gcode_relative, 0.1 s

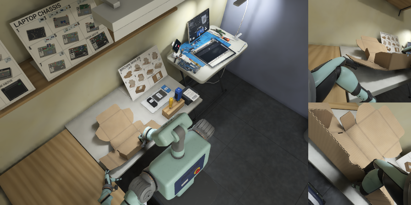R 358 -38 49, -27 -2 -96, 96 4 -27, 0, tips 13 27 103, 17 36 103, 4 37 102. L 324 239 41, 9 -83 -55, -99 -3 -11, 81, tips 12 11 103, 18 -87 105, 3 -90 105. Base. Camera -245 435 1597, 43 -40 -81, -68 -74 1

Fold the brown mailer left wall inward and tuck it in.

T1 G91 G1 X-3.2 Y-0.6 Z-9.3 A0.4 B-2.6 C-0.1 S0.0
T2 G91 G1 X9.8 Y-4.4 Z4.6 A-0.7 B-0.6 C-1.3 S80.6
